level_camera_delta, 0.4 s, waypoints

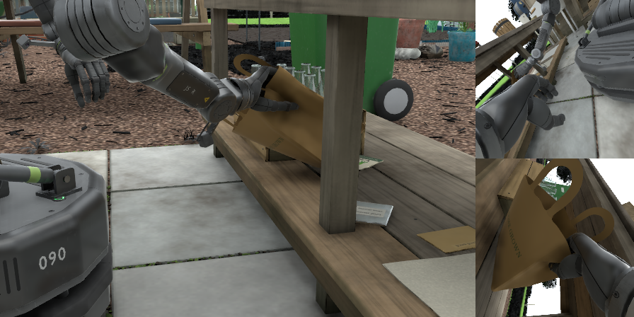R 112 206 1101, 92 32 23, -12 -34 93, 0, tips 15 43 123, 21 54 125, 4 53 124, -12 53 120, -24 51 106. L -363 220 1256, 21 94 -26, -58 34 74, 44, tips 15 -17 124, 21 -76 125, 4 -76 125, -12 -77 122, -28 -78 109. Camera 550, 0 28 96, 100 1 0

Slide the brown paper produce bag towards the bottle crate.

R518462497502504499500t501505498i500496498m500499500r500500500l500500500 L500500500500500500501t500501500i500500500m500500500r500500500
